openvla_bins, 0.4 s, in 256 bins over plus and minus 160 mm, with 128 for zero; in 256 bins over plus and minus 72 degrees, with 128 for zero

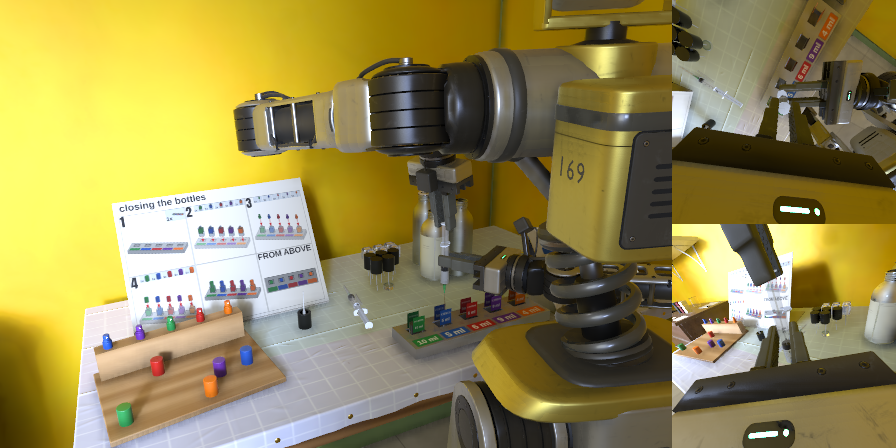R 213 67 976, -80 -14 59, 60 -28 75, 15. L 203 -5 956, 19 89 41, 62 21 -76, 16. Base. Camera 1293, -4 -95 -31

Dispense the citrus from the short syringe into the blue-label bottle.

128 127 128 128 128 128 0 128 132 129 128 128 128 20 128 128 128
